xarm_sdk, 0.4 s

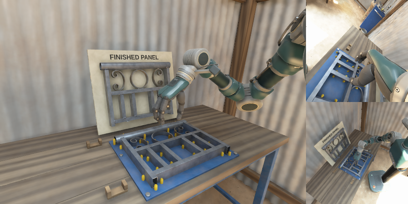R 415 -91 180, 1 0 -100, 59 81 0, 59, tips 15 10 125, 23 84 126, 6 84 126, -10 41 66, -22 39 59. Base. Camera 265 415 400, 37 -88 -30, -92 -40 3
arm.set_servo_cartesian([414.7, -91.1, 179.9, 179.9, 0.3, 143.8])
arm.set_gripper_position(527)
arm.move_thumb(14.9, 9.8, 124.6)
arm.move_index(23.5, 84.2, 126.0)
arm.move_middle(6.3, 84.3, 125.6)
arm.move_ring(-9.9, 40.8, 65.6)
arm.move_little(-21.6, 39.5, 59.1)
base.move(0.0, 0.0, 0.0)

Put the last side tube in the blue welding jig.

finish()
